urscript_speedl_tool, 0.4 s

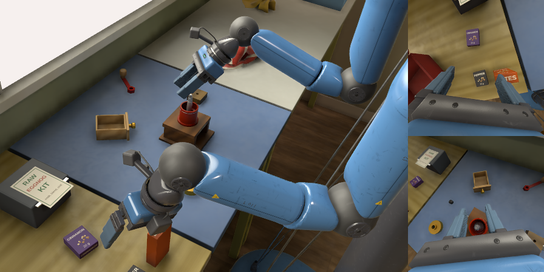R 13 640 939, -65 74 -15, -23 0 97, 42. L -62 670 480, -37 93 8, 79 26 55, 94. Base. Camera 813, 8 65 76, 99 -11 0

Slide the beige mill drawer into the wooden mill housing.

speedl(in_tool([0.052, 0.045, 0.214, -0.03, -0.33, 0.02]), a=5) # right
rq_move(141) # right
speedl(in_tool([0.000, 0.000, 0.000, 0.00, 0.00, 0.00]), a=5) # left
rq_move(0) # left
set_base([0.000, 0.000, 0.000])
